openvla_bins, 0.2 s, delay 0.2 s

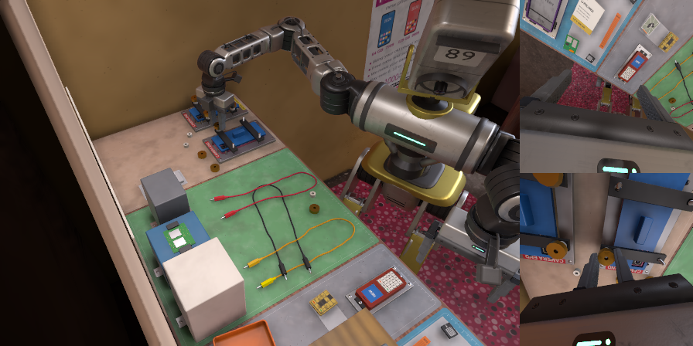R -132 -155 1185, 0 70 71, 81 42 -42, 26. L 334 172 637, 1 70 71, -79 -44 43, 110. Base. Camera 794, -1 -70 -71

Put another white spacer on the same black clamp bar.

128 128 128 128 128 128 87 128 128 128 128 128 128 255 128 128 128
